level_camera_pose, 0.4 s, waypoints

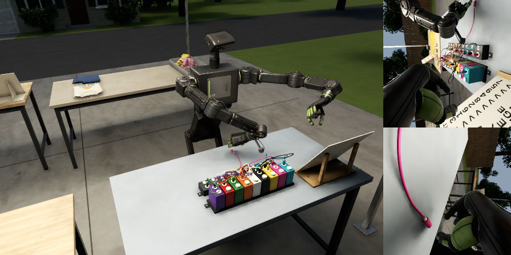R 222 885 1338, -21 72 66, -96 -1 -29, 15, tips 15 27 125, 15 69 126, 6 44 74, -10 40 66, -21 39 59. L 629 662 1189, -6 70 -71, 100 0 -9, 13, tips 15 -27 124, 15 -67 125, 6 -44 74, -10 -40 66, -21 -39 59. Base. Camera 935, -2 49 87, 100 4 0
R556721584479572566404499471015t500500500i500500500m500500500r500500500l500500500 L657665547494570429600500491013t500500500i500500500m500500500r500500500l500500500 B500500500

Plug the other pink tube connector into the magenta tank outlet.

R556730583478574564405499468015i501500500r500500499l500499499 Lt500501500l501500500
